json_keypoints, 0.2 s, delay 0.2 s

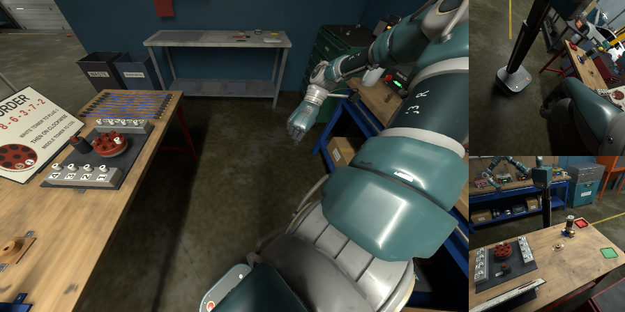R 296 -497 1057, 0 0 -100, -25 97 0, 1, tips 15 37 124, 16 59 126, 7 45 63, -10 43 56, -22 42 51. Base. Head -38 50. Camera 112 -54 1471, 50 -39 -77, -62 -79 0
{"arm": {"points": [295.2, -496.9, 1176.6, 298.3, -507.1, 1056.7, 293.2, -487.2, 1056.6], "thumb": [15.3, 36.7, 124.3], "index": [15.6, 59.5, 125.9], "middle": [6.7, 45.0, 62.8], "ring": [-10.0, 43.2, 55.6], "little": [-22.0, 42.0, 50.5]}, "base": [0.0, 0.0, 0.000], "head": [-0.664, 0.874]}

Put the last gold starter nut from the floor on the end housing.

{"arm": {"points": [295.9, -496.9, 1217.8, 298.9, -506.9, 1097.8, 293.9, -487.5, 1097.7], "thumb": [16.9, 48.7, 120.3], "index": [17.6, 47.0, 122.2], "middle": [6.7, 45.0, 62.7], "ring": [-10.2, 43.4, 55.5], "little": [-21.2, 41.2, 51.2]}, "head": [-0.661, 0.873]}
